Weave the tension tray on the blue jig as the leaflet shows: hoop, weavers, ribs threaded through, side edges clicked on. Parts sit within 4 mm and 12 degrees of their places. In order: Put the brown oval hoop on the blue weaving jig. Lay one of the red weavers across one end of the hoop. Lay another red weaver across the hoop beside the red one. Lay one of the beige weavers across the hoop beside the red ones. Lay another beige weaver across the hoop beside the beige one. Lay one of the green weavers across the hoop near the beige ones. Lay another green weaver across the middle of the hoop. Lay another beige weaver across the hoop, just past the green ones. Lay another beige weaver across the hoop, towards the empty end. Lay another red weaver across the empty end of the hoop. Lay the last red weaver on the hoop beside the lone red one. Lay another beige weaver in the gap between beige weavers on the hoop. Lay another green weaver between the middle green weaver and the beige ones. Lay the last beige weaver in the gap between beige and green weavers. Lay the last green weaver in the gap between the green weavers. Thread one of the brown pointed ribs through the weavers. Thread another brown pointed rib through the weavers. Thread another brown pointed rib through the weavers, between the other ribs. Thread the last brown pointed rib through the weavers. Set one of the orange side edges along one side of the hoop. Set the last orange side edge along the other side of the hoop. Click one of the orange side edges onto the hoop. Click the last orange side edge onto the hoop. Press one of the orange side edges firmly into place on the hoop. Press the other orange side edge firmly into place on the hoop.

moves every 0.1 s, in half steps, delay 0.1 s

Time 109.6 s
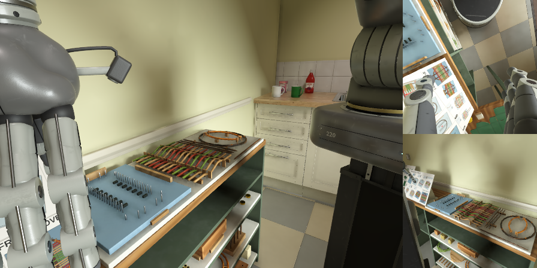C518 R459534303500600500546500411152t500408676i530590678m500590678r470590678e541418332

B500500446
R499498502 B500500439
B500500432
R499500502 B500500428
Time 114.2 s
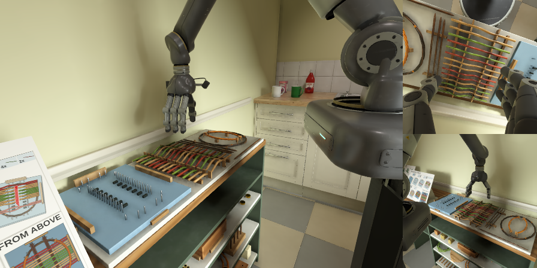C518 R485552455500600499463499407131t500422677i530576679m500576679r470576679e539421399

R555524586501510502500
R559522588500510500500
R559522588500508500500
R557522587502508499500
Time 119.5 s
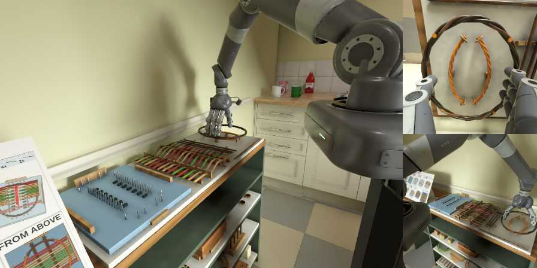C518 R524576516500600500442500418150t500413676i530585679m500586678r470584679e547449439

R452474433
R442492419t500492497i500507498r500507498
R441498414r500507497
R441498414t500491496
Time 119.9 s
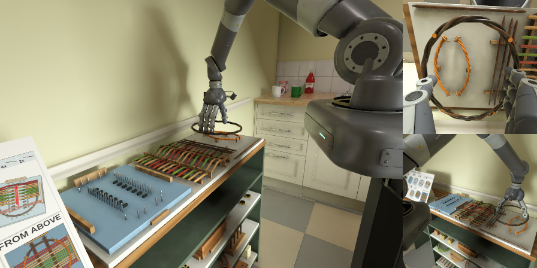C518 R514569503500600500442500418150t500413676i530585679m500586678r470585679e543439429

R438498414i500507497r500508497
R438500414t500490496
R438500414i500508497
R440500413t500489496i500508497r500508497e470488448
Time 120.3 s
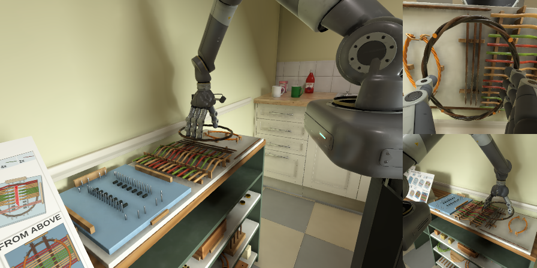C518 R503569486500600501442500418150t500414676i530585679m500586678r470585678e537434419

R440500413
R440500413r500509497
R438498414t500488495i500509496
R438500414
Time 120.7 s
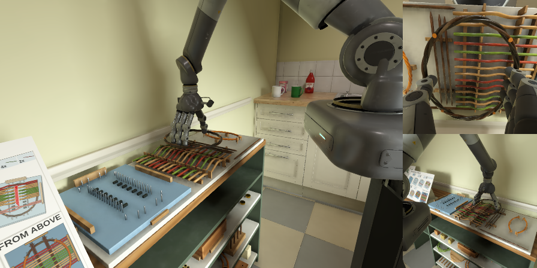C518 R489569467500600500442500418150t500414677i530585679m500586678r470585679e531431407

R440500413t500487495r500509496
R440500413r500510496
R440500413
R438500414i500510496e473504448
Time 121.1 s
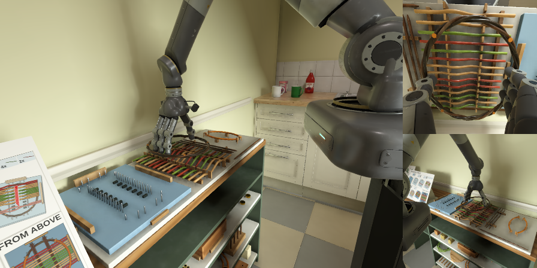C518 R474569445500600500442500419150t500413677i530584678m500586678r470584679e526430397

R438500414t500487494i500511496r500511495
R440500413
R440498413r500512495
R438498414t500486494i500511496
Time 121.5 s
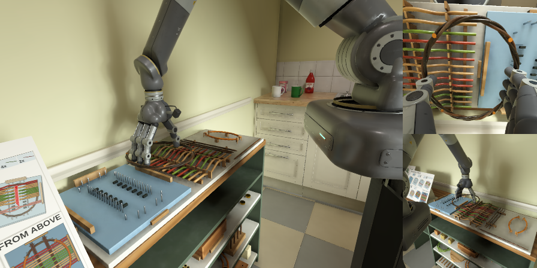C518 R460569426500600500442500419150t500413677i530585678m500586678r470585678e520432386

R439500415i500511496r500512496
R443506418i500512496
R446508421
R453514431r500512495e475526461
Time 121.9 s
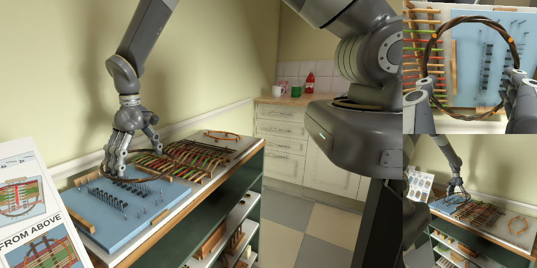C518 R447569407500600500442500418149t500414677i530585678m500586678r470585678e515435377

R459516443t500485493e477526467
R470516458r500513495e482522478
R480512472i500512495
R491506487t500484493
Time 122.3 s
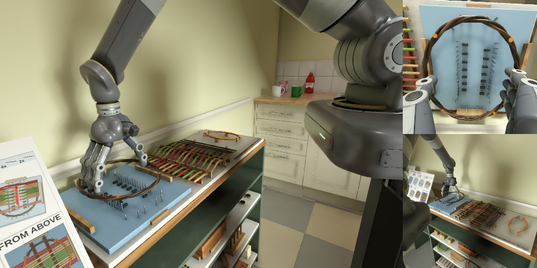C518 R438573394500600500442500418149t500414676i530586679m500586678r470586678e510441369

Ri500512495
R500498500
hold
hold
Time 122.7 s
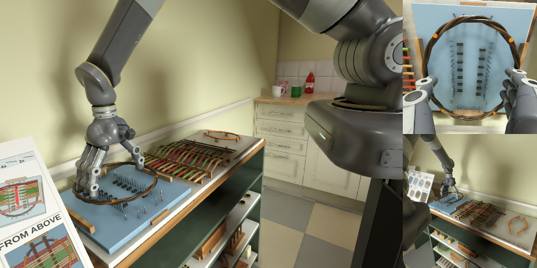C518 R437574392500600500442500418149t500414676i530586678m500586678r470586678e509442369

hold
hold
Rr500513495
R501500502
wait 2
Ri500512494
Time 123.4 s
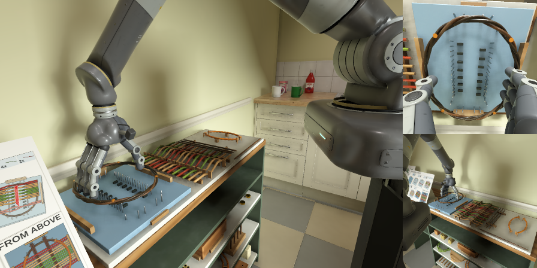C518 R437574392500600500442500418149t500414676i530586678m500586678r470586678e510442369

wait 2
R503510500
R504522499500498500500
R503530498
R500530500t500483494i500512496r500513494
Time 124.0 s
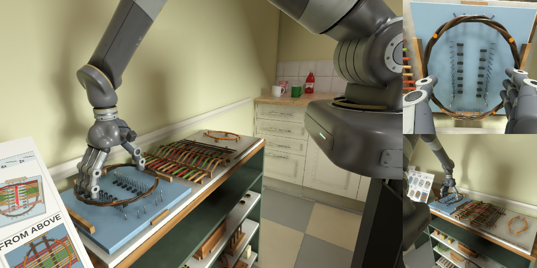C518 R437575392500600500442500418149t500414676i530586677m500586678r470586678e509443369

R500526500
R500520500
R500516500
R500512500t500483492i500513495r500514494
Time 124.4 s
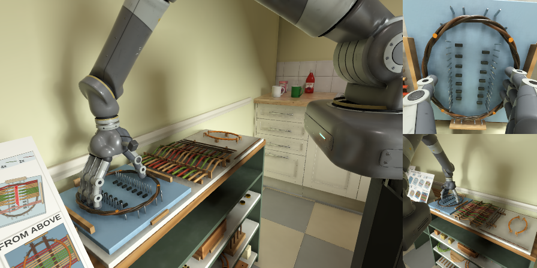C518 R437582392500600500443500418149t500414678i530585678m500586678r470585678e507446370

R500506500t500482491
R500502500i500514495r500515494
Rt500481491
Rt500481491
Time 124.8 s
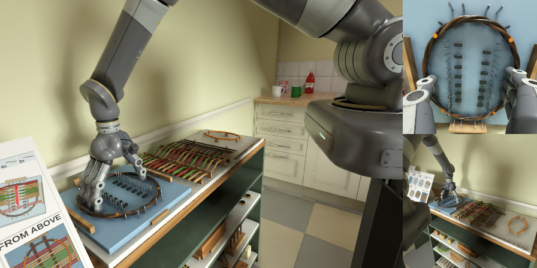C518 R437584392500600500443500418149t500414677i530586678m500586678r470586678e506447370

Rt500492495i500504497m500496500r500503498
Rt500500498i500498499m500495500r500497500
Rt500502499i500497499m500495500r500495500
Rt500506502i500497501m500498501r500496501
Rt500520505i500489503m500491502r500489503
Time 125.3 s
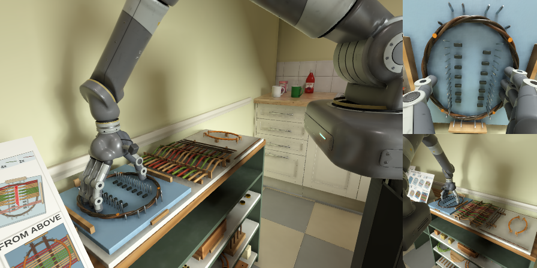C518 R437584392500600500443500418143t500415675i530583678m500581678r470582678e506447370

Rt500502500i500497500m500499500r500499500
Rt500505502i500496501m500497501r500496501
Rt500513502i500493501m500493501r500493501
Rt500496498i500502499m500503499r500502499
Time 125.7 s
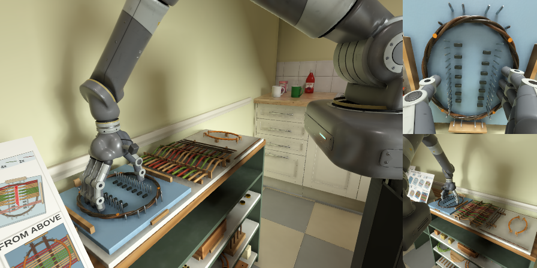C518 R437584392500600500443500418132t500422678i530577679m500577679r470577679e506447370

Rt500493497
hold
Ri500503499r500503499
Rt500499500
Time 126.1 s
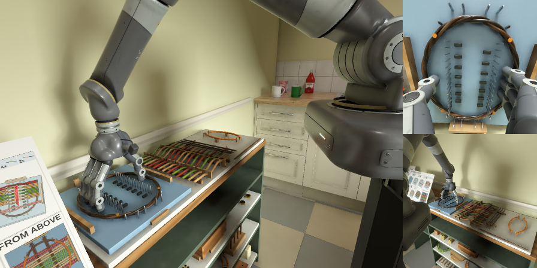C518 R437584392500600500443500418138t500418676i530579678m500580678r470579678e506447370

hold
hold
R500490500
R500478500
R500466500
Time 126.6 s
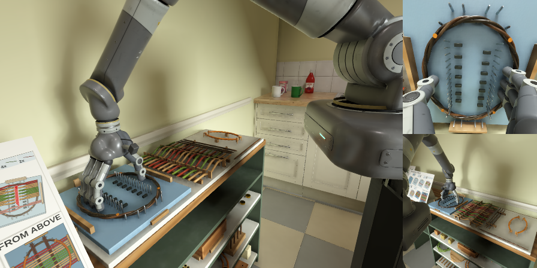C518 R437583392500600500443500418139t500418676i530580678m500580678r470580678e506446370

R502458503
R509456513
R519458526
R524468534
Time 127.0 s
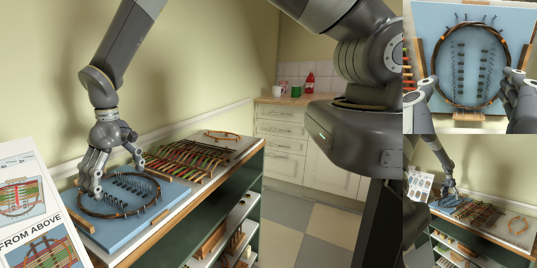C518 R438574393500600500443500418139t500418676i530580678m500580678r470580678e510441370

R527478537
R523486533
R516492523
R507496513
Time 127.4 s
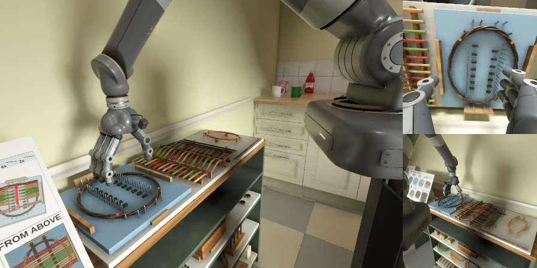C518 R443569400500600500443500418139t500418676i530580678m500580678r470580678e514436374

hold
hold
hold
hold
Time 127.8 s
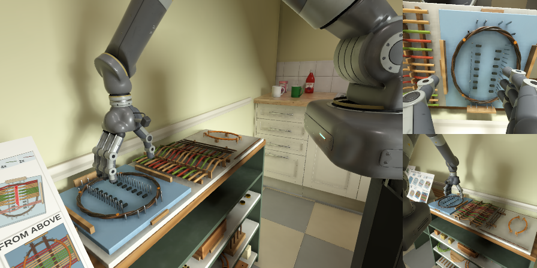C518 R444568402500600500443500418139t500418676i530580678m500580678r470580678e515435374

Rr500501500
Rt500498500i500508499m500502500r500508499
Rt500495500i500520494m500505500r500520494
Rt500492500i500534486m500508500r500534486
Rt500492500i500533483m500508500r500533483
Ri500524485r500524485
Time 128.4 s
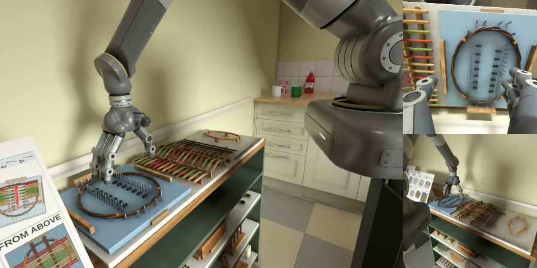C518 R444569402500600500443500418146t500414676i530593675m500584678r470594675e515435374

Rt500497500i500512491r500512491
hold
hold
R510500507t500505500i500501499m500495500
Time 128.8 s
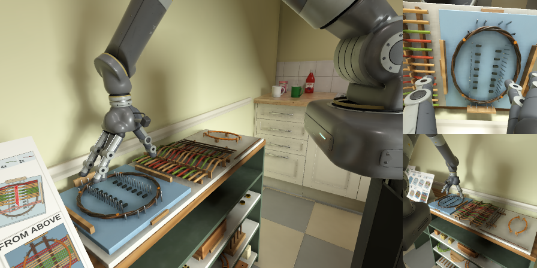C518 R444569402500600500443500418152t500407676i530623658m500591678r470624657e515435374

R522500516t500512500m500488500
R529500523m500489500e509490506
R533500526t500510499m500489499
R532500524t500508499m500489499
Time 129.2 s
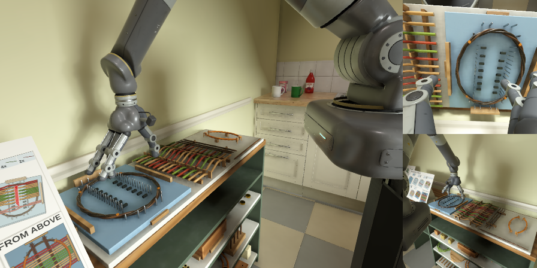C518 R447569404500600500443500418143t500415677i530624657m500582679r470625657e516434375

R532500524t500507500m500489500
R533502526t500507500m500488500
R533500526t500507500m500487500
R532500524t500507500m500488500
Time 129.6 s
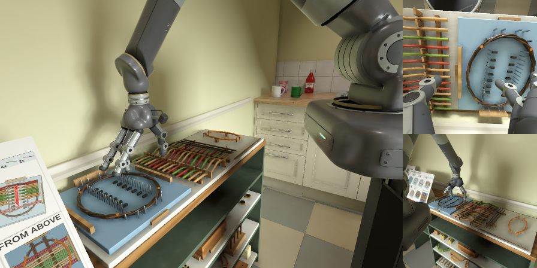C518 R455569410500600500443500418118t500426676i530624657m500566678r470625657e519431378

R532502524t500508499m500488500
R531502527t500508499m500488499
R533500526t500509500m500488495
R532500524t500509500m500488489
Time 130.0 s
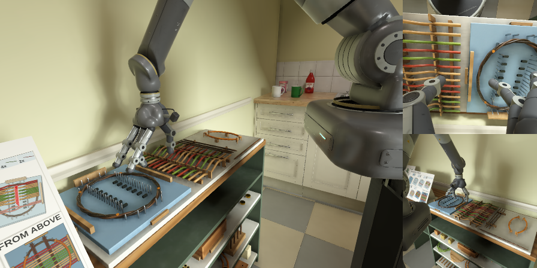C518 R462569416500600500443500418093t500434676i530624657m500551678r470625657e522429382

R532500524497500500500t500510500m500487484
R531500527t500510500m500489488
R531500527500500500500t500510499m500490493
R532500524t500512493m500490498
